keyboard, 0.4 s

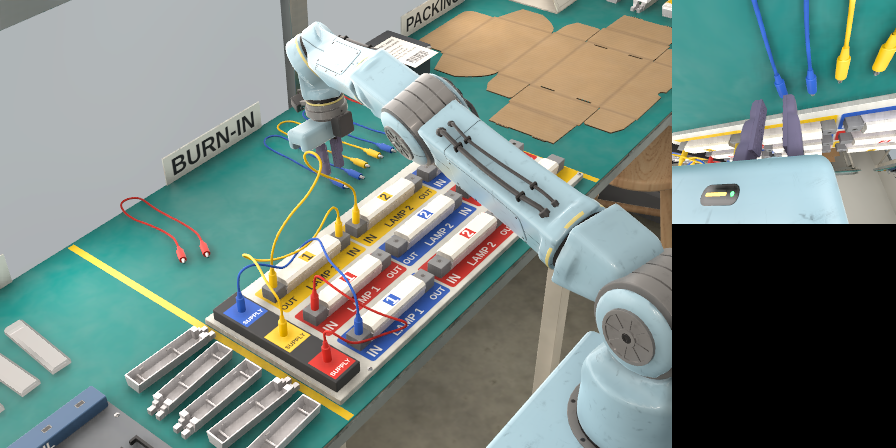R -34 905 1356, 12 98 -13, 69 1 73, 21. Base. Camera 1750, -2 61 79, 100 4 0

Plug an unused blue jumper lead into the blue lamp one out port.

> f2 w1
